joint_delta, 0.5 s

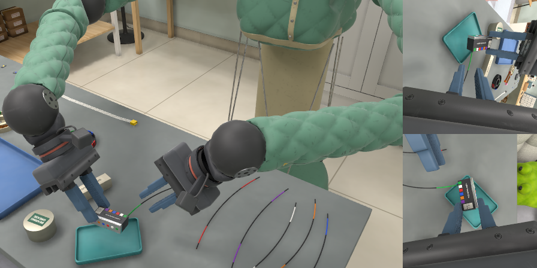R joints 80 22 -82 58 107 -68 108, 1031 -46 74, 5 55 -83, 98 14 15, 29. L joints 70 30 -69 76 99 -58 -150, 975 38 87, 17 -70 -70, -14 -72 68, 20. Torso joints 592. Camera 1400 356 611, -72 -37 -58, -46 89 0

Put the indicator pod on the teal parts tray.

R499500500500500500499495 L492483496485487516498500 T501
